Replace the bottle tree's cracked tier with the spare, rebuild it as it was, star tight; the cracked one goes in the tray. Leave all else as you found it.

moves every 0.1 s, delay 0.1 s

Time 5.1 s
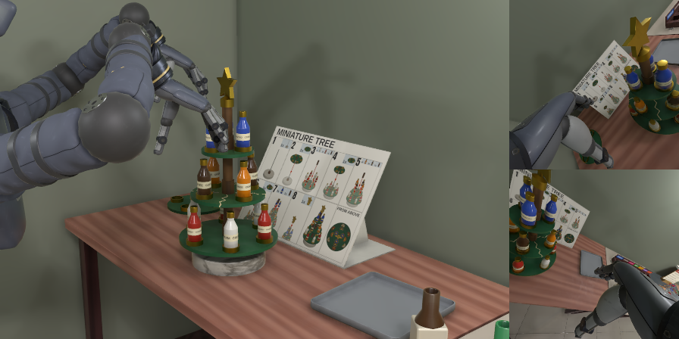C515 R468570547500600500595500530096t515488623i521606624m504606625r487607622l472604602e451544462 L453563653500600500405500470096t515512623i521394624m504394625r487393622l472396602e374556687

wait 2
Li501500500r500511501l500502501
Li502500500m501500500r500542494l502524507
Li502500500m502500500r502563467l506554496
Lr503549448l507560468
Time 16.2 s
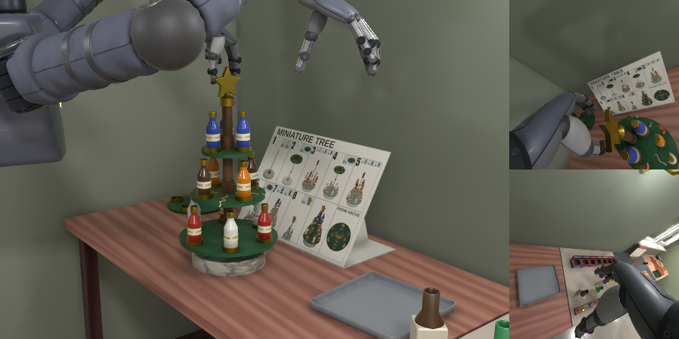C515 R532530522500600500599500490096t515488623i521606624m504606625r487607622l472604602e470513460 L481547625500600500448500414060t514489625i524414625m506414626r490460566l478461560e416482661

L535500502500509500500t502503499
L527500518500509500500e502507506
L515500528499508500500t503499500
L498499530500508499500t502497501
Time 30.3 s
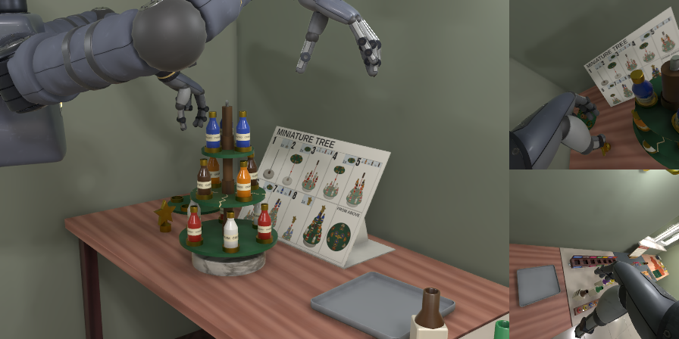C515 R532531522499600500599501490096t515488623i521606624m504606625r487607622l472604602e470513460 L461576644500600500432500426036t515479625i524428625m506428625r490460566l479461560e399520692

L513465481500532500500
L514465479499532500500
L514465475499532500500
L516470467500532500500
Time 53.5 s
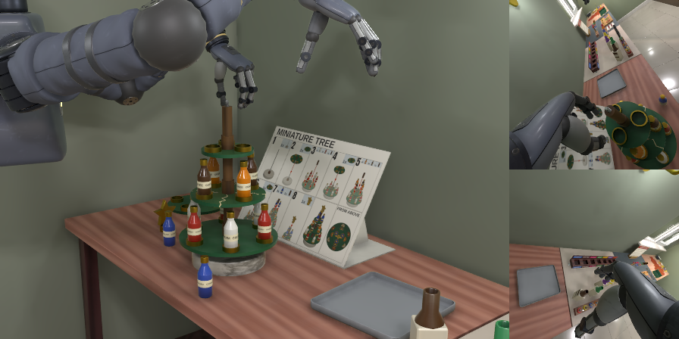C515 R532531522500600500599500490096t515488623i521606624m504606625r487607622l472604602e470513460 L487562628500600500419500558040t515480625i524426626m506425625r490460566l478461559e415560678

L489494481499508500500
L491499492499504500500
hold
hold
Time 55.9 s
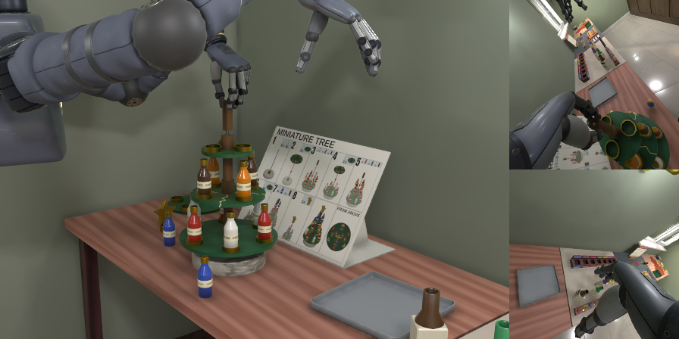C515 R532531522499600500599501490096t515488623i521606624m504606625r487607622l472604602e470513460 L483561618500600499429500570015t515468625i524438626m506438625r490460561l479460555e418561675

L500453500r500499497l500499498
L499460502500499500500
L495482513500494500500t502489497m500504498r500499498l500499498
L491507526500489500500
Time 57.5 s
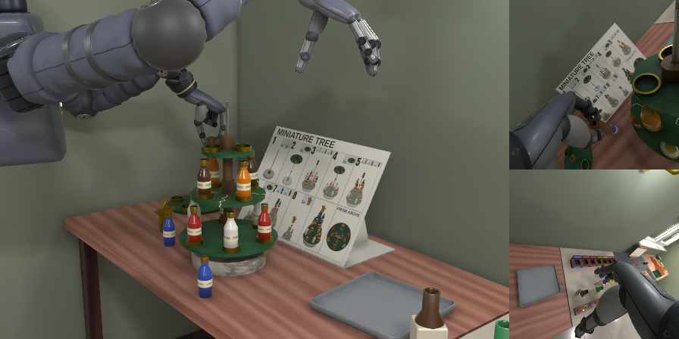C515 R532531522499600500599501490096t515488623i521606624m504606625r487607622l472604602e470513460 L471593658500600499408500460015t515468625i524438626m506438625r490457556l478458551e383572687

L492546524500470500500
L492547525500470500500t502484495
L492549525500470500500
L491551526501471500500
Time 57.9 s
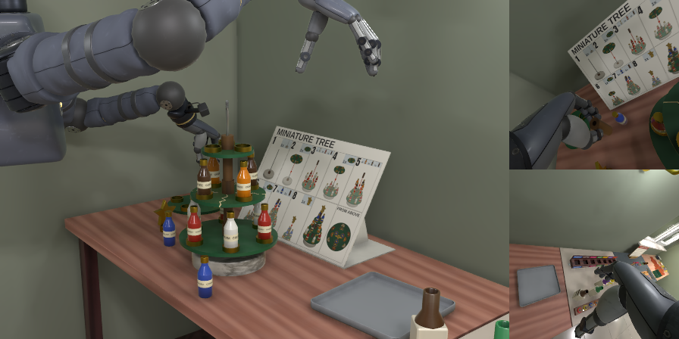C515 R532531522500600500599500490096t515488623i521606624m504606625r487607622l472604602e470513460 L468613668500600499435500424015t514468625i524438626m506438625r490457556l478458551e379580683

L490551527501474500500
L490549527500477500500
L490540523500482500500e497509492
L491531518500488500500
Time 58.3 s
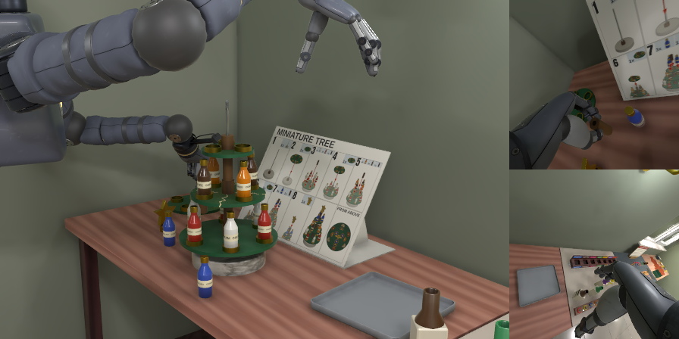C515 R532531522500600500599500490096t515488623i521606624m504606625r487607622l472604602e470513460 L464632678500600499464500407015t514468625i524438626m506438625r490457556l478458551e376588677

L495521511501494500500
L498515503t502489497i499508497m500504498
L499508499
L500502499500500500500
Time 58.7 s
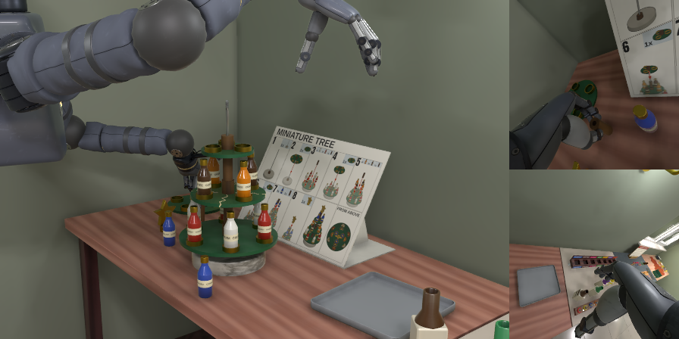C515 R532531522500600500599500490096t515488623i521606624m504606625r487607622l472604602e470513460 L462643684500600500475500403015t514468625i524439626m506438625r490457556l478458551e375590675

Lt503488497
hold
hold
hold
Lt501494499i499504499m500502500
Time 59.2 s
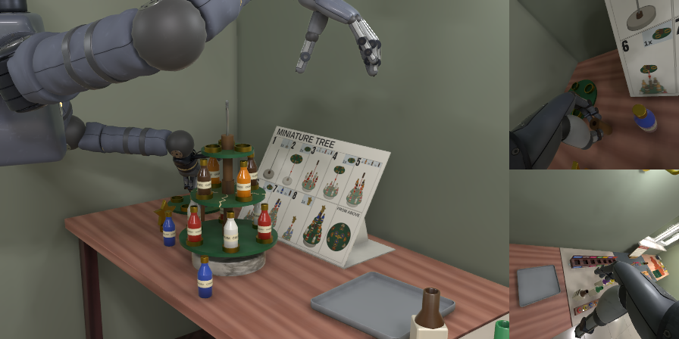C515 R532531522500600500599500490096t515488623i521606624m504606625r487607622l472604602e470513460 L462643683500600500475500403015t515469625i525439626m506438625r490457556l478458551e375590674

L500500500t499500500i500501500m500500501
L500499500t500501500i500498500m500498500
L500497500t500502500i500497500m500497500
L500489500t501503500i500496500m500496500
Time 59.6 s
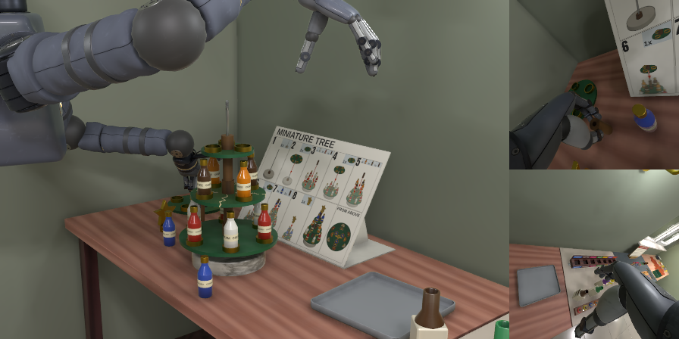C515 R532531522500600500599500490096t515488623i521606624m504606625r487607622l472604602e470513460 L462643683500600500475500403018t514470625i525438626m506437625r490457556l478458551e375590674

L500479498500501500500t501508500i500492500m500492500r500501502l500501501
L503465489499507498500t501513500i499487500m500487500r500502506l501503503
L506454479498513496500t500510499m500491500r500501504l501503504
L509447471498520494500r500501502l501501505e497484515
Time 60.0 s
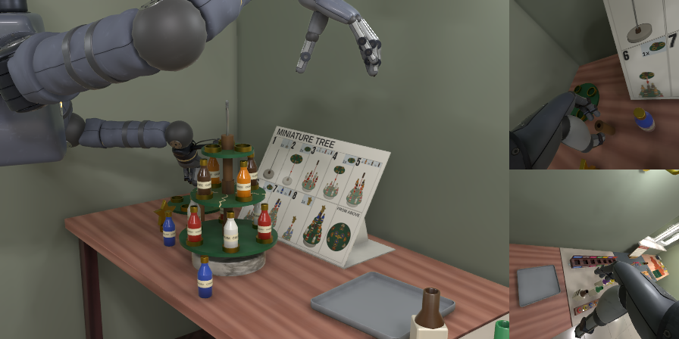C515 R532531522499600500599501490096t515488623i521606624m504606625r487607622l472604602e470513460 L462637682501600500473500404030t515476625i525431626m506430625r490458557l478459551e375588676

L510446466497525493500r500502503l500500504e497481516
L511448465495528493500r500502504l501501503
L512449466494530493500l500500502
L514452466493531493500r500500502l500500502
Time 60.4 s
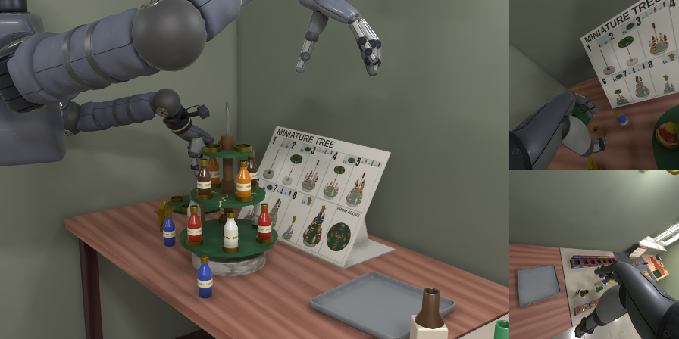C515 R532530522499600500599501490096t515488623i521606624m504606625r487607622l472604602e470513460 L467612667510599493440500420046t515484624i524423626m506423625r490461563l479461558e374581682

L516454466492531494500
L518456464491531495500r500499501
L520458462490530496500r500499501
L521460457490529497500
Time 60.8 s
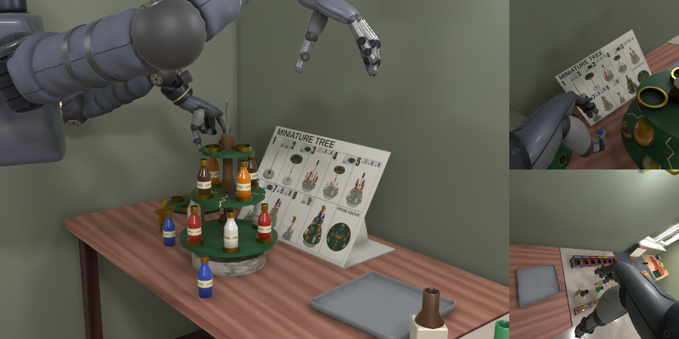C515 R532530522500600500599500490096t515488623i521606624m504606625r487607622l472604602e470513460 L473592652511597477411500455046t515484624i524422626m506423625r490461565l478461559e378575686

L522464453491528497500
L519472450492525498500
L515481450493520499500
L509490460495513500500
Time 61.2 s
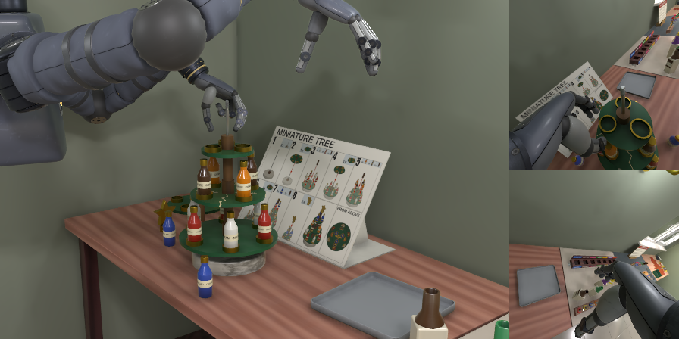C515 R532531522500600500599500490096t515488623i521606624m504606625r487607622l472604602e470513460 L481577632502593462400500494046t515484624i524422626m506423625r490460566l478461559e395574682

L504497474497507500500
L500501488
hold
L500500501
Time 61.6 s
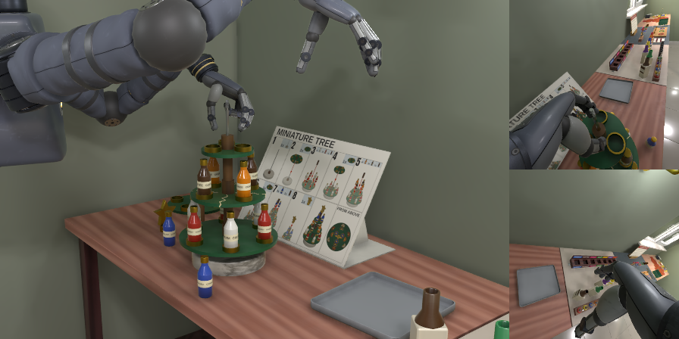C515 R532531522499600500599501490096t515488623i521606624m504606625r487607622l472604602e470513460 L484574619497591458400500508046t515484624i524422626m506423625r490460566l478461559e403575677

hold
L500500500t500496500i500506499m500504500
L500505500t500495500m500505500
L500510501i500506500m500505500
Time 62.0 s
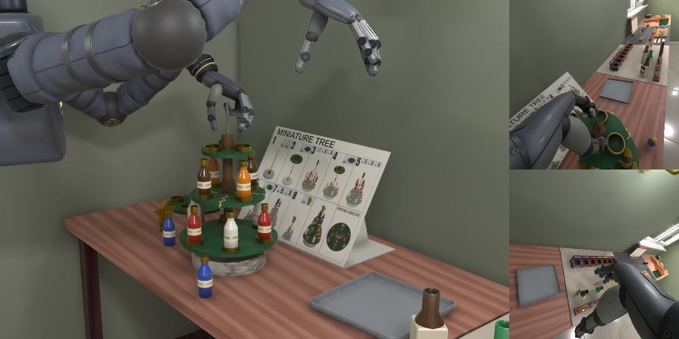C515 R532531522499600500599501490096t515488623i521606624m504606625r487607622l472604602e470513460 L484574619497591458400500508044t515483624i524424626m506424625r490460566l478461559e403575677

L500513501t500496500i500504500m500505500
L499513501t500496500i500504500m500505500
L500510500t500496500i500505500m500505500
L500505500t500496500i500504500m500505500
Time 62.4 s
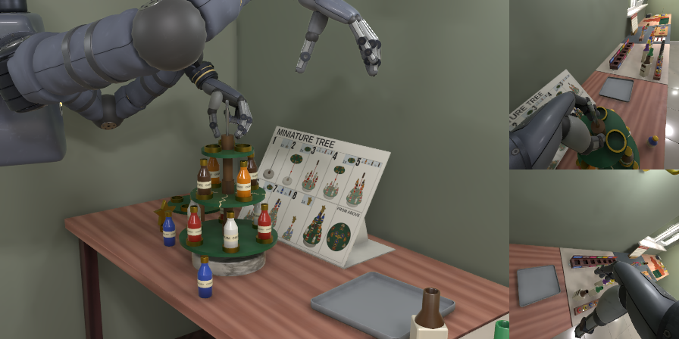C515 R532531522499600500599501490096t515488623i521606624m504606625r487607622l472604602e470513460 L484579619497591458400500507031t515477624i524431625m506431625r490460566l478461559e401577677

Lt500496500i500505500m500505500
L500501500t500501500i500505500m500505500
Lt500496499i499501499m500502499
L500501500500501500500t501487497i499504499m500504498r500500498l501500498
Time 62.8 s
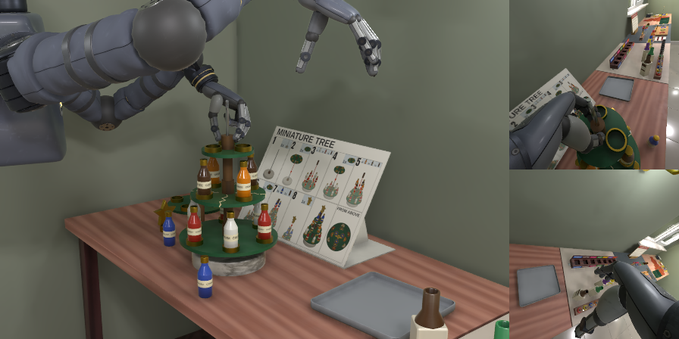C515 R532531522500600500599501490096t515488623i521606624m504606625r487607622l472604602e470513460 L484581619497591458400500507025t515476625i524436626m506436626r490460566l478461559e401577677

Lt502478494i499507498m500507497r500500497
Lt502478494i499509497m499509496l501500497
L500498500i498511497m499510496r500500497
L500489500r500500497l501500497
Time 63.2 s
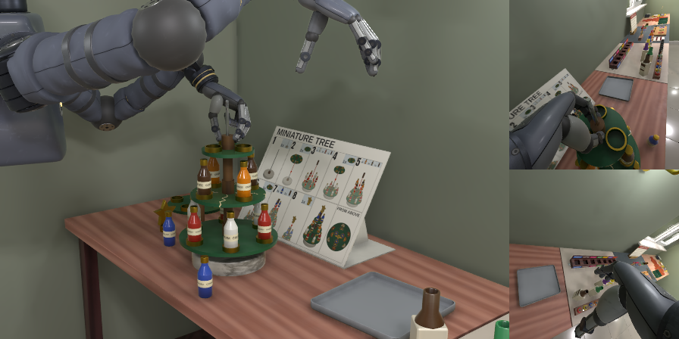C515 R532531522500600500599500490096t515488623i521606624m504606625r487607622l472604602e470513460 L484581619497591458400500508022t515473624i524436625m507436625r491460563l479461558e401577677

L500475500m500510496r500500497
L500454500r500500497l500500498
L500438500t501479493r499500497l500500498
L500434500
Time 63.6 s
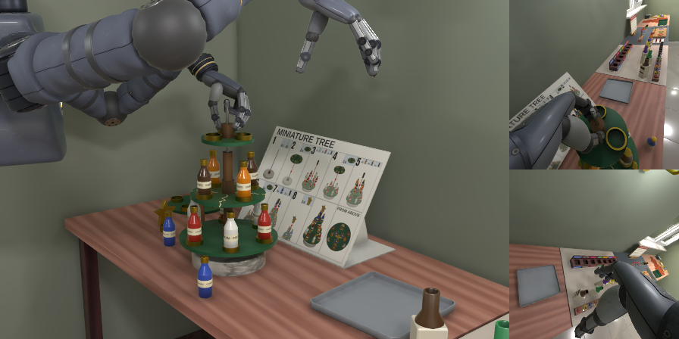C515 R532531522499600500599501490096t515488623i521606624m504606625r487607622l472604602e470513460 L484570619497591458400500508022t515473624i523436626m506437625r491460559l479461554e405573678

L500440497
L499457483500499500500r500499499l500499499
L500477466500498500500
L504501452500497500500
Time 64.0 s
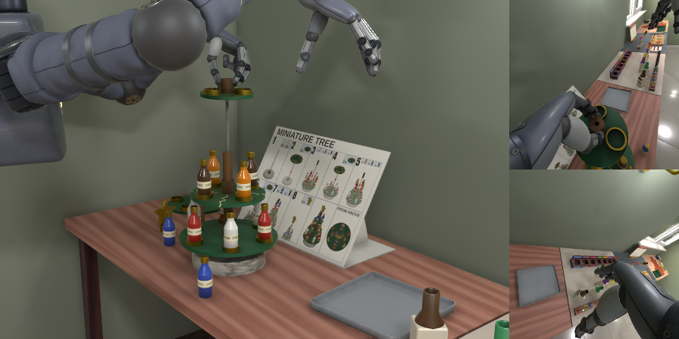C515 R532531522500600500599500490096t515488623i521606624m504606625r487607622l472604602e470513460 L484546616497591458400500508022t515473624i523436626m506437625r490460557l479461552e417559677

L509520446499496500500r500498499l500499499
L512536450499495500500
L513546459500495500500
L512553466500495500500
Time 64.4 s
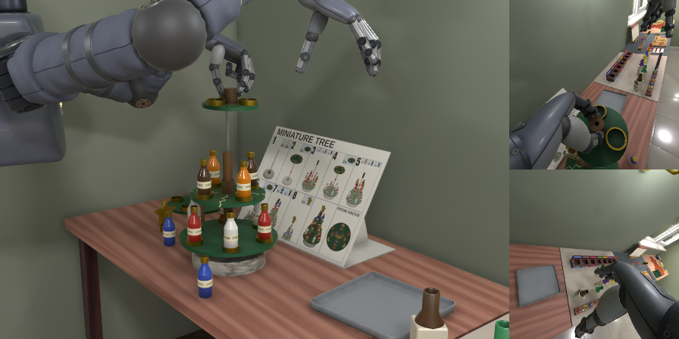C515 R532531522499600500599501490096t515488623i521606624m504606625r487607622l472604602e470513460 L487553595499591457400500502022t515473624i523436626m506437625r490458556l478459551e426562666

L511556471500494500500
L510558474500493499500
L509559475500494499500
L508560477500494500500e489528483
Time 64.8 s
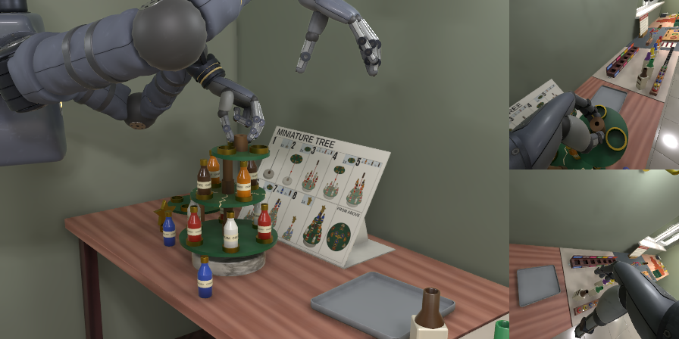C515 R532531522500600500599500490096t515488623i521606624m504606625r487607622l472604602e470513460 L492576582503591458400500493022t515473624i523436626m506437625r490458556l478459551e426574657

L508561479500494500500e489526482
L507562480500494500500e488527480
L506562481500494500500e487526478
L506561481500494499500e487524477
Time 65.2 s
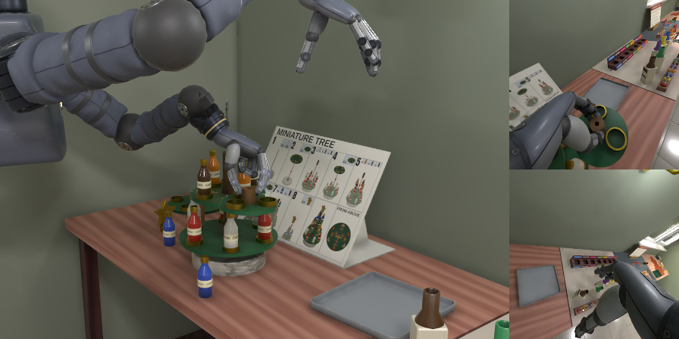C515 R532531522499600500599501490096t515488623i521606624m504606625r487607622l472604602e470513460 L496603572506591458401500485022t515473624i523436626m506437625r490458556l478459551e421586649

L505561481500494499500e487522476
L504562482500495500500e488520475
L504560484500496500500e489517474
L503552488500496500500e491513477
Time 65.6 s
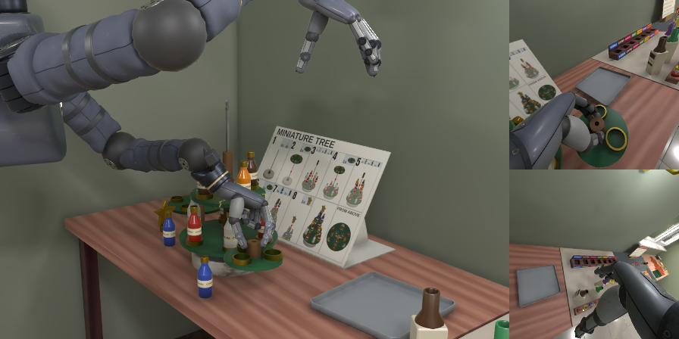C515 R532531522500600500599500490096t515488623i521606624m504606625r487607622l472604602e470513460 L498629564509591459403500477022t515473624i523436626m506437625r490458556l478459551e416596639

L501541491e493509482
L500529496e495506489
L500518500e497504495
L500507501e499501498
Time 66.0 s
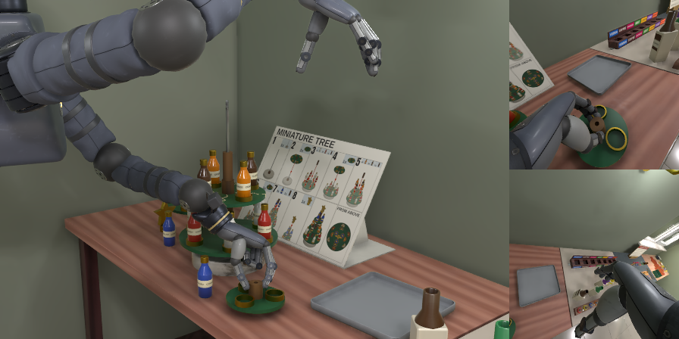C515 R532531522500600500599500490096t515488623i521606624m504606625r487607622l472604602e470513460 L499647559511591459403500474022t515473624i523436626m506437625r490458556l478459551e413600631

L500502501
hold
hold
L500499500t501484496i499508498m500507498r500499500l500499500
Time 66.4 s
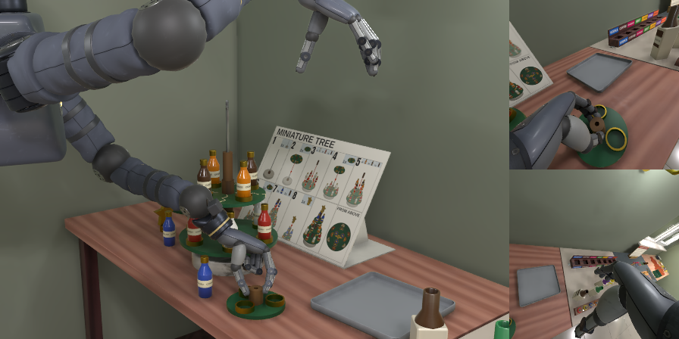C515 R532531522500600500599500490096t515488623i521606624m504606625r487607622l472604602e470513460 L499650559511591459403500474022t515473624i523436626m506437625r490458556l478459551e413600630

Lt500495499i500503499m500502499l500499500
L500498500t500501500i500499500m500499500r500501500l500501500
L500496500t500502500i500498500m500498500r500501500l500501500
L500489500t500503500i500497500m500497500
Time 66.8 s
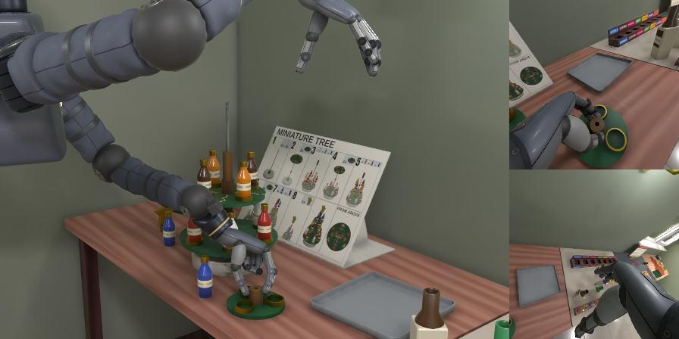C515 R532531522499600500599501490096t515488623i521606624m504606625r487607622l472604602e470513460 L499649559511591459404500474024t514475624i524435626m506436625r490458556l478459551e413600630

L500480502t500503500i500496500m500496500
L498464511500501500500t500507500i500491500m500491500r500500503l500500503
L496450520501502500500t501505500r500501503l501501503e506488528
L494441524501503500500r500501507l501501506e509483533
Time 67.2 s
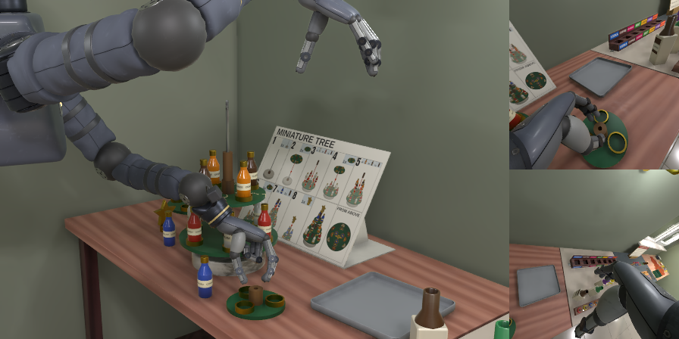C515 R532531522499600500599501490096t515488623i521606624m504606625r487607622l472604602e470513460 L499640561511591459403500474034t514479624i524429626m506430625r491458557l478459552e413599633

L493436524501505501500m500498500e511480531
L492435524502506501500l500501504e512477529
L491435524502506501500r500500502l500500502e513474527
L490436524502506501500r500500502e512473526
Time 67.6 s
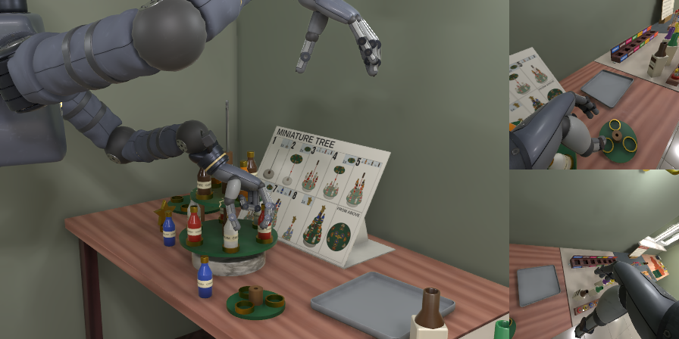C515 R532531522499600500599501490096t515488623i521606624m504606625r487607622l472604602e470513460 L496614571508591460402500480042t515482624i524425626m506425625r491460564l478461558e418591647

L490436526502506501500e512471525
L490437529502507501500e510469525
L489438531502507501500e508467525
L488441535502507500500e504468526
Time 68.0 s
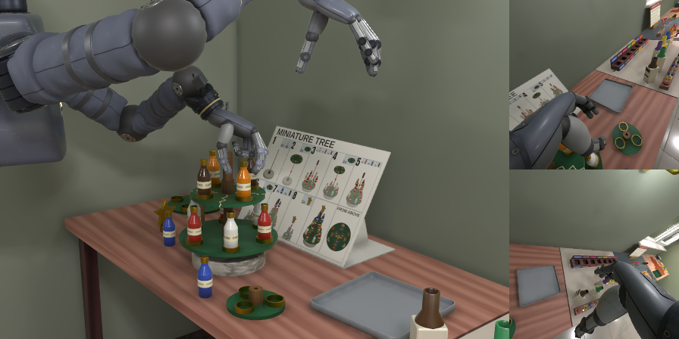C515 R532531522499600500599501490096t515488623i521606624m504606625r487607622l472604602e470513460 L491587582504593462401500489043t515482624i524425626m506425625r491460566l478461559e422579657

L488446539502507500500e498469528
L488456547502506501500
L489469553501505501500
L491494552501505500500
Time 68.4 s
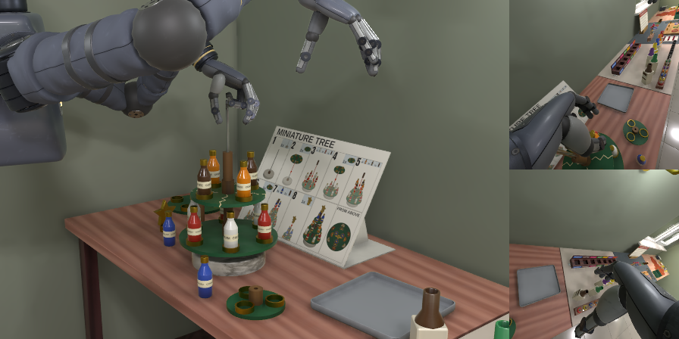C515 R532531522500600500599501490096t515488623i521606624m504606625r487607622l472604602e470513460 L486564599501594465400500498043t515482624i524425626m506425625r491460566l478461559e421566669

L494519545501505500500
L497542530501504500500
L500553514501503500500
L500547503501503500500
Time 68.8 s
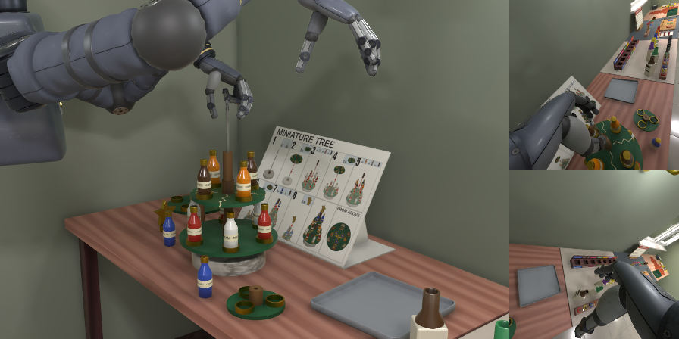C515 R532530522500600500599500490096t515488623i521606624m504606625r487607622l472604602e470513460 L483570618499594466400500505043t515482624i524425626m506425625r491460566l478461559e407568679

L500531499
L500515499
hold
L500500500
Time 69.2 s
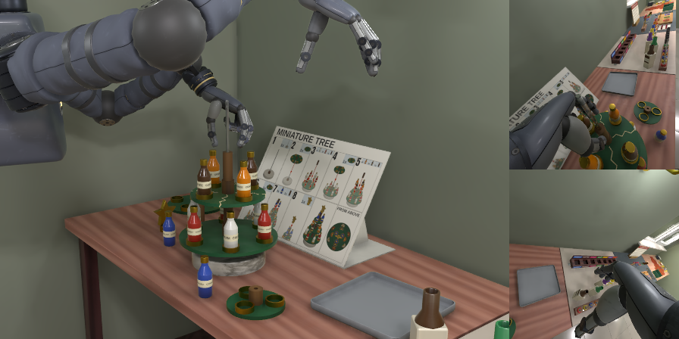C515 R532531522499600500599501490096t515488623i521606624m504606625r487607622l472604602e470513460 L483584619498594467400500508043t515482624i524425626m506425625r491460566l478461559e401574679

hold
hold
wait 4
L500505499t500495500i500506500m500505500
L500510499
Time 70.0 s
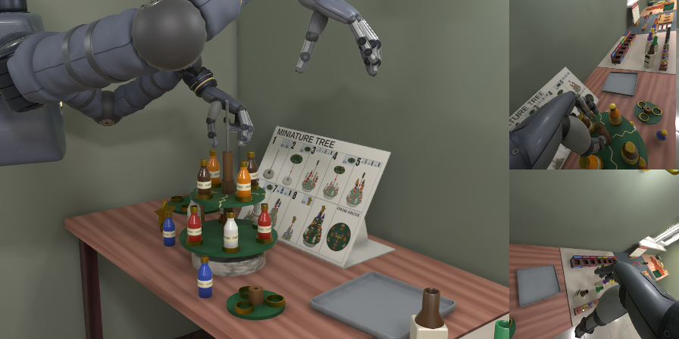C515 R532531522500600500599500490096t515488623i521606624m504606625r487607622l472604602e470513460 L483584619498594467400500508043t515482624i524425626m506425625r491460566l478461559e401574679

L500515500t500495500i500506500m500505500
L500515501t500496500i500506500m500505500
L499511500t500496500i500506500m500505500
L499506500t500496500i500507500m500505500
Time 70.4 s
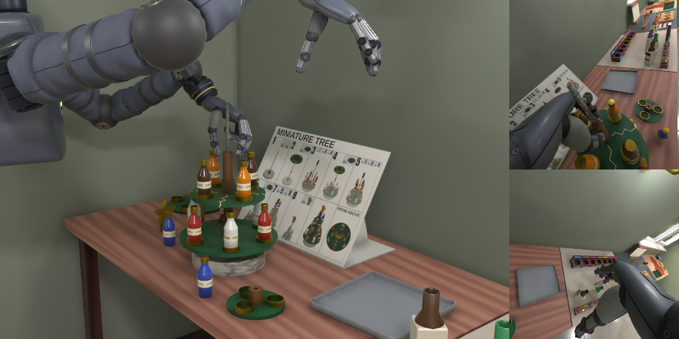C515 R532531522499600500599501490096t515488623i521606624m504606625r487607622l472604602e470513460 L484590619498594467400500508030t515477624i524432626m506431625r491460566l478461559e399577678

Lt499496500i500507500m500505500
Lt499496500i500507500m500505500
Lt500496500m500505500
L500500500t500499500m500501500
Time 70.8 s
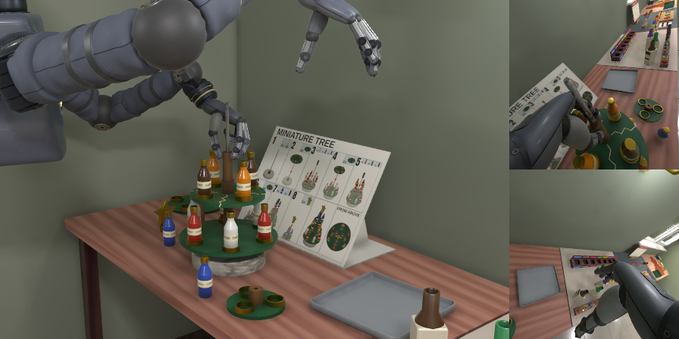C515 R532531522499600500599501490096t515488623i521606624m504606625r487607622l472604602e470513460 L484591619498594467400500508018t515472625i524440626m506438626r491460566l478461559e398577678

Lt501494498i499505498m500502498
Lt501488497i498507497m500505497r499500497l501500498
Lt502485496i498509497m500507497
Lr500500497l501500497
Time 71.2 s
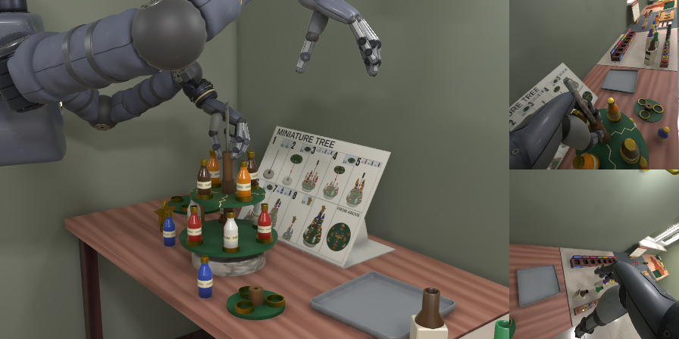C515 R532531522499600500599501490096t515488623i521606624m504606625r487607622l472604602e470513460 L484591619498594467400500508016t515471624i524441626m506439625r490460564l479460558e398577678

Lr500500497
L499500501t501486496l500500498
Li498509497r500500497l500500498
hold
Lr500499497l500499498
hold
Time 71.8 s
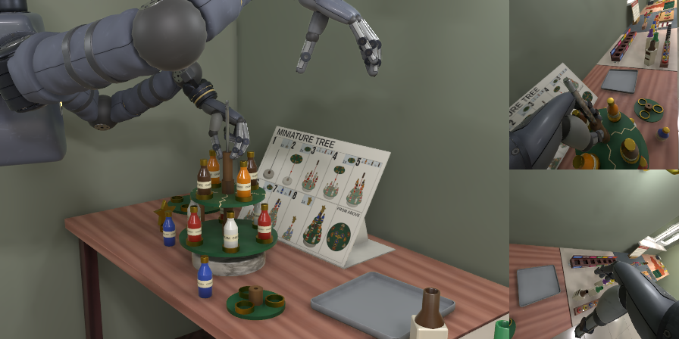C515 R532531522499600500599501490096t515488623i521606624m504606625r487607622l472604602e470513460 L483591619498594467400500508015t515471624i524442626m507439625r490460559l479460554e398577678

L499495501r500499498l500499498
L499488501
L500474501
L500458501r499499499l500499499
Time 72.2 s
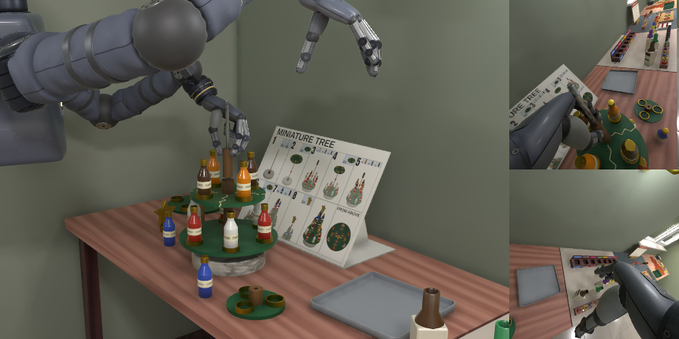C515 R533531522499600500599501490096t515488623i521606624m504606625r487607622l472604602e470513460 L483588619498594467400500508015t515471624i524441626m507439625r490459557l478459552e399576678

L499445501
L499439501
L500437501
L500437501
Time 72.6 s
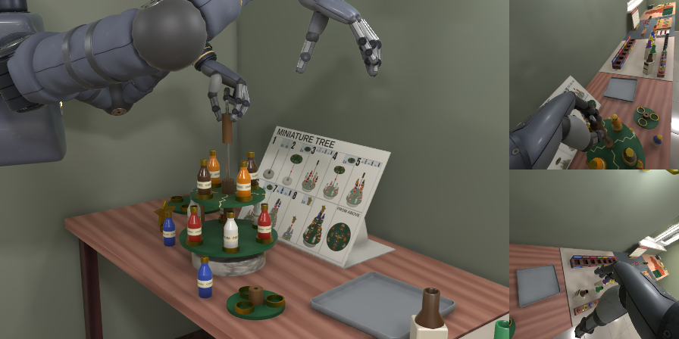C515 R532531522499600500599501490096t515488623i521606624m504606625r487607622l472604602e470513460 L484565619498594467400501508015t515471624i524441626m507439625r490458556l478458551e407567679

L499443501
L499451500
L495470506500501501500
L489496518500503501500
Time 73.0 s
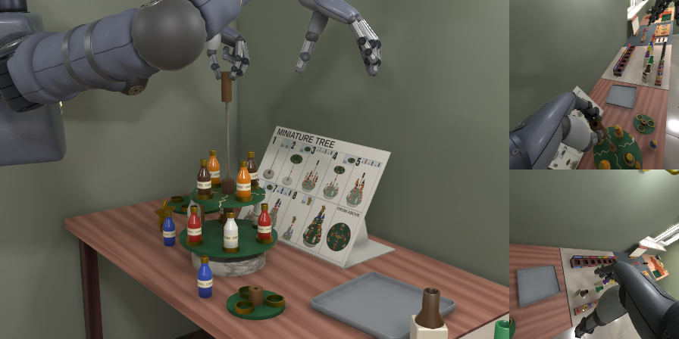C515 R532531522500600500599500490096t515488623i521606624m504606625r487607622l472604602e470513460 L483543619498594467400501508015t514471624i524442626m507439625r490458556l478458551e418554678

L484521529500506500500
L482539534500508499500
L482550534500510500500
L485555529500512500500
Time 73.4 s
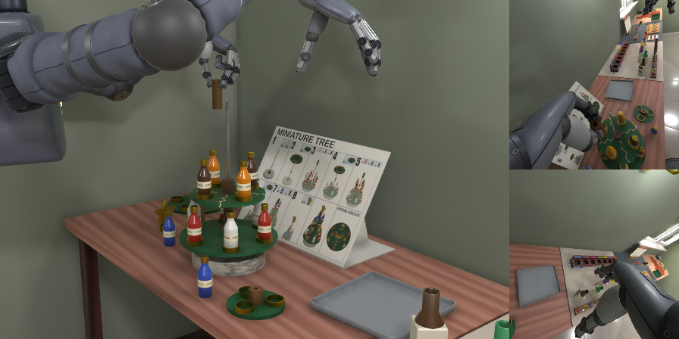C515 R532531522499600500599501490096t515488623i521606624m504606625r487607622l472604602e470513460 L477553631495595468401500517015t514471624i524442626m507439625r490458556l478458551e407558684

L489557524500512500500
L491559521500513500500
L491560520500514500500
L492560519501514500500
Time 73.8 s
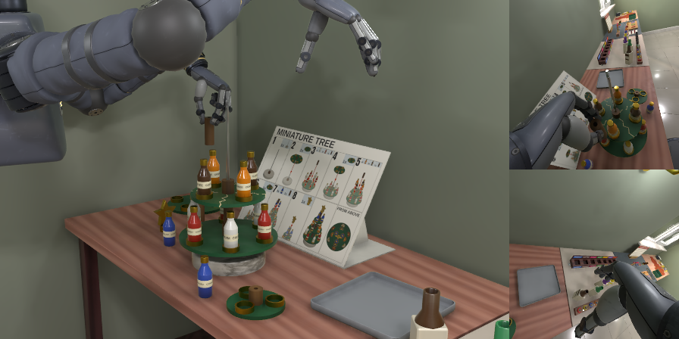C515 R532531522499600500599501490096t515488623i521606624m504606625r487607622l472604602e470513460 L471578642489594469407500536015t514471624i524442626m507439625r490458556l478458551e389569687

L492561519501514500500
L492561517500514500500
L491561516500513500500
L491560517501512500500t503486496r500499499
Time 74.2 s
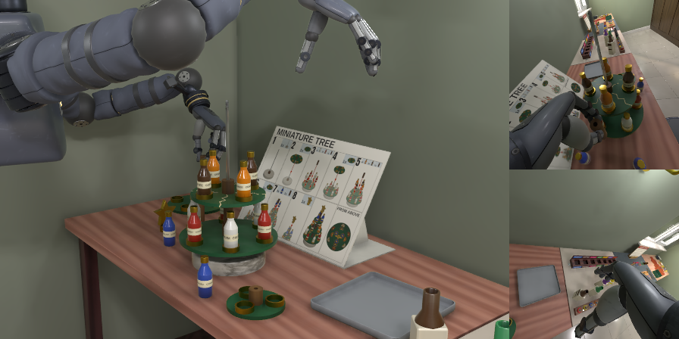C515 R532530522500600500599500490096t515488623i521606624m504606625r487607622l472604602e470513460 L468601649483594472414500552015t514471624i524442626m507439625r490458556l478458551e381576685

L490559518501512500500
L489559518500511499500
L489554516500508499500
L491543513501506500500
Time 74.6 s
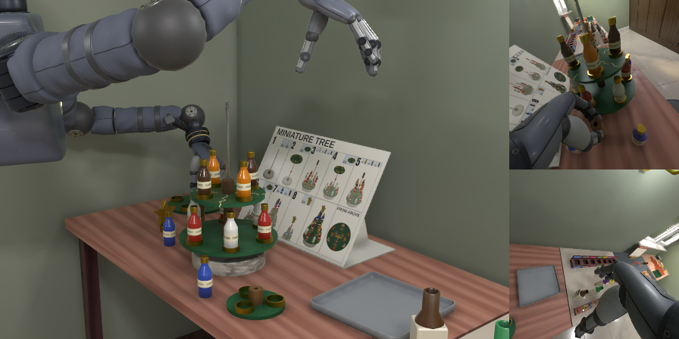C515 R532531522500600500599500490096t515488623i521606624m504606625r487607622l472604602e470513460 L463630657478594475426501567015t515471624i524442626m507439625r490457556l478458551e380582681

L494531508501504500500
L497521503
L499512500
hold
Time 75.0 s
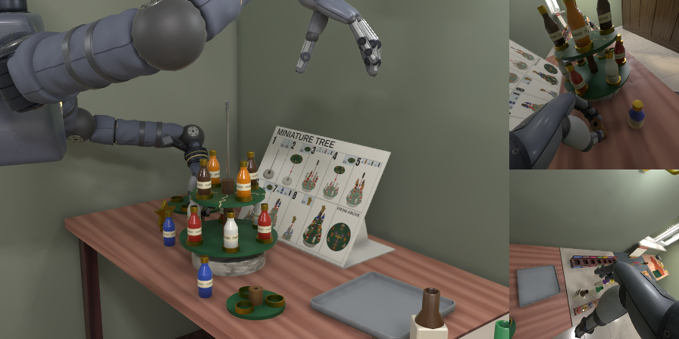C515 R532531522500600500599500490096t515488623i521606624m504606625r487607622l472604602e470513460 L461643660477594476429500570015t515471624i524442626m507439625r490457556l478458551e381586677

L500501500
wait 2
L500499500t501493498i499505498m499503499
L500498500t499500500i500501500m500500501
Lt500501500i500498500m500498500
